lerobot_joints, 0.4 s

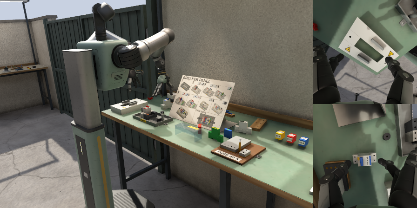R joints 107 -4 -124 81 -74 23 2, 523 -42 113, -6 -26 -96, -98 21 0, 67, tips 0 -43 145, 23 102 130, 0 41 146, -23 101 131. L joints 120 39 -122 134 -66 8 -149, 391 181 159, 1 0 -100, -86 -51 -1, 104, tips 0 61 145, 23 -99 133, 0 -60 146, -23 -102 129. Torso joints 798. Base. Camera -767 -1324 603, 65 70 -29, 72 -69 -6
{"right_j1.pos": 107.0, "right_j2.pos": -3.8, "right_j3.pos": -124.0, "right_j4.pos": 81.2, "right_j5.pos": -74.2, "right_j6.pos": 23.1, "right_j7.pos": 1.7, "right_grip.pos": 53, "right_thumb_x.pos": 0.0, "right_thumb_y.pos": -43.4, "right_thumb_z.pos": 144.9, "right_index_x.pos": 23.0, "right_index_y.pos": 101.7, "right_index_z.pos": 130.1, "right_middle_x.pos": 0.0, "right_middle_y.pos": 40.9, "right_middle_z.pos": 146.3, "right_ring_x.pos": -23.0, "right_ring_y.pos": 100.9, "right_ring_z.pos": 130.8, "left_j1.pos": 119.8, "left_j2.pos": 39.2, "left_j3.pos": -122.0, "left_j4.pos": 133.9, "left_j5.pos": -66.0, "left_j6.pos": 7.7, "left_j7.pos": -149.0, "left_grip.pos": 83, "left_thumb_x.pos": 0.0, "left_thumb_y.pos": 61.5, "left_thumb_z.pos": 144.9, "left_index_x.pos": 23.0, "left_index_y.pos": -98.7, "left_index_z.pos": 132.6, "left_middle_x.pos": 0.0, "left_middle_y.pos": -60.4, "left_middle_z.pos": 146.4, "left_ring_x.pos": -23.0, "left_ring_y.pos": -102.4, "left_ring_z.pos": 129.2, "t1.pos": 797.5, "forward.pos": 0.0, "left.pos": 0.0, "turn_left.pos": 0.0}

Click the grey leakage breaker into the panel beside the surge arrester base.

{"right_j1.pos": 105.2, "right_j2.pos": -5.2, "right_j3.pos": -125.0, "right_j4.pos": 78.7, "right_j5.pos": -73.4, "right_j6.pos": 22.6, "right_j7.pos": 0.9, "right_grip.pos": 47, "right_thumb_x.pos": 0.0, "right_thumb_y.pos": -39.8, "right_thumb_z.pos": 144.9, "right_index_x.pos": 23.0, "right_index_y.pos": 103.2, "right_index_z.pos": 129.5, "right_middle_x.pos": 0.0, "right_middle_y.pos": 35.9, "right_middle_z.pos": 146.3, "right_ring_x.pos": -23.0, "right_ring_y.pos": 103.4, "right_ring_z.pos": 128.3, "left_j1.pos": 119.8, "left_j2.pos": 39.2, "left_j3.pos": -122.1, "left_j4.pos": 133.9, "left_j5.pos": -66.0, "left_j6.pos": 7.7, "left_j7.pos": -149.1, "left_grip.pos": 83, "left_thumb_x.pos": 0.0, "left_thumb_y.pos": 61.8, "left_thumb_z.pos": 144.9, "left_index_x.pos": 23.0, "left_index_y.pos": -102.1, "left_index_z.pos": 129.2, "left_middle_x.pos": 0.0, "left_middle_y.pos": -60.7, "left_middle_z.pos": 146.3, "left_ring_x.pos": -23.0, "left_ring_y.pos": -102.5, "left_ring_z.pos": 129.1, "t1.pos": 797.5, "forward.pos": 0.1, "left.pos": 0.1, "turn_left.pos": 0.0}
